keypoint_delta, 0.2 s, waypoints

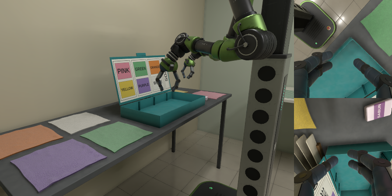R 326 211 1638, -20 95 -22, 78 2 -63, 18, tips 0 -18 145, 12 17 146, -12 17 146. L 105 187 996, -3 100 2, -100 -3 2, 40, tips 0 29 146, 12 -28 146, -12 -28 146. Base. Camera 399, 0 23 97, 100 0 0

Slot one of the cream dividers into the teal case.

R497503504498500502505500497t500500500i500500500m500500500 L497501504497500500506500500t500500500i500500500m500500500 B547500500
